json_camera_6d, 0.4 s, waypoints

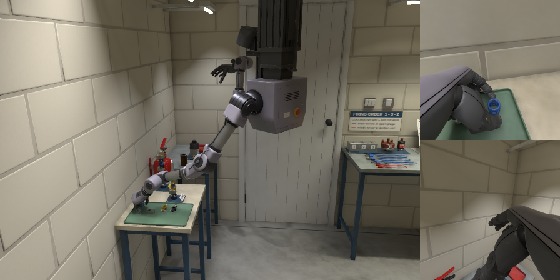R 45 -411 2165, -66 72 21, -43 -59 68, 96, tips 15 -12 123, 26 105 124, 5 106 125, -16 106 122, -40 102 103. L -393 369 1906, 8 69 72, 99 -13 1, 18, tips 15 -23 124, 22 -68 126, 5 -43 74, -11 -40 66, -27 -38 59. Base. Camera 912, -2 -96 -28
{"right": {"position": [0.045, -0.411, 2.165], "rotation": [-0.622, -0.357, -0.697, -0.428, -0.590, 0.684], "gripper": 0.096, "thumb": [0.015, -0.012, 0.123], "index": [0.026, 0.105, 0.124], "middle": [0.005, 0.106, 0.125], "ring": [-0.016, 0.106, 0.122], "little": [-0.040, 0.102, 0.103]}, "left": {"position": [-0.393, 0.369, 1.906], "rotation": [-0.099, -0.712, 0.695, 0.992, -0.129, 0.009], "gripper": 0.018, "thumb": [0.015, -0.023, 0.124], "index": [0.022, -0.068, 0.126], "middle": [0.005, -0.043, 0.074], "ring": [-0.011, -0.040, 0.066], "little": [-0.027, -0.038, 0.059]}, "base": [0.000, 0.000, 0.000]}

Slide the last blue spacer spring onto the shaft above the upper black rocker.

{"right": {"position": [0.045, -0.410, 2.165], "rotation": [-0.622, -0.357, -0.697, -0.428, -0.590, 0.685], "gripper": 0.096, "thumb": [0.015, -0.012, 0.123], "index": [0.026, 0.105, 0.124], "middle": [0.005, 0.106, 0.125], "ring": [-0.016, 0.106, 0.122], "little": [-0.040, 0.102, 0.103]}, "left": {"position": [-0.394, 0.370, 1.906], "rotation": [-0.099, -0.711, 0.696, 0.992, -0.128, 0.010], "gripper": 0.008, "thumb": [0.016, -0.030, 0.124], "index": [0.022, -0.058, 0.124], "middle": [0.005, -0.043, 0.074], "ring": [-0.011, -0.040, 0.066], "little": [-0.027, -0.038, 0.059]}, "base": [0.000, 0.000, 0.000]}
